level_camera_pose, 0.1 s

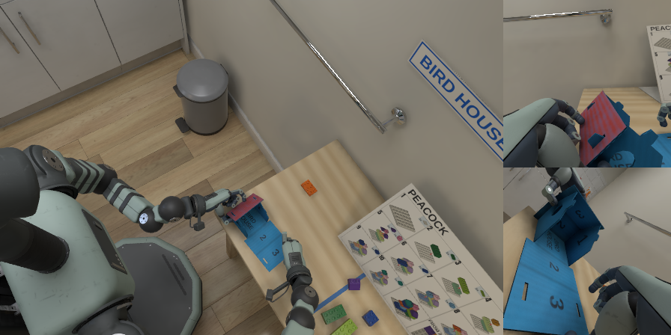R 163 1120 208, -3 93 37, -10 -38 92, 37, tips 11 5 94, 13 72 96, 5 37 63, -8 34 55. L 24 1075 306, 72 63 -30, -53 21 -83, 37, tips 13 -6 95, 12 -74 95, 5 -37 63, -8 -34 56. Base. Camera 1135, 5 92 38, 100 -6 0
R541780302497593537490462592037t500500500i500500500m500500500r500500500 L506769326572563470447521417037t500500500i500500500m500500500r500500500 B500500500

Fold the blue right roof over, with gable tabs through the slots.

R540777303496592538490462592036t503501500 L506769326571564470447520418036i500502500m500500501r500499499
